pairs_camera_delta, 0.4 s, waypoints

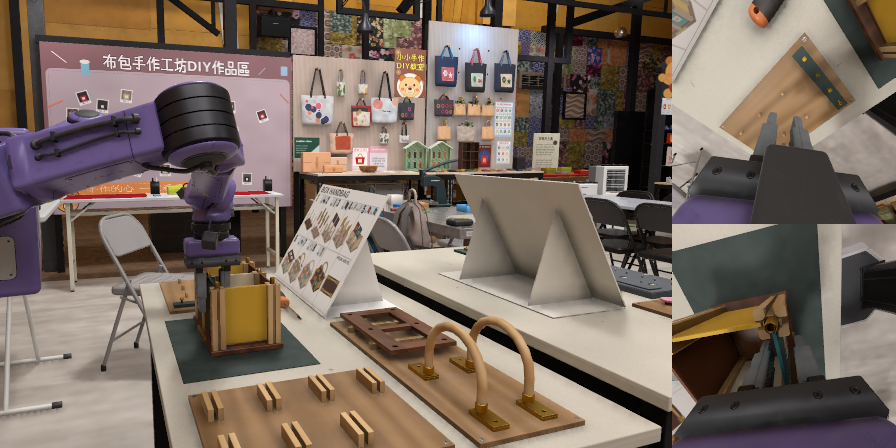R -227 147 1036, 0 99 12, -93 5 -36, 30. L -299 58 1373, 0 99 13, -55 11 -83, 22. Base. Camera 363, 0 -99 -14

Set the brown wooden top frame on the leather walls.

R: position x=+4 y=-62 z=-8 rotation rx=+0.4 ry=+1.0 rz=-0.1 | L: position x=+0 y=+0 z=+0 | base forward=+0 left=+0 turn_left=+0.0
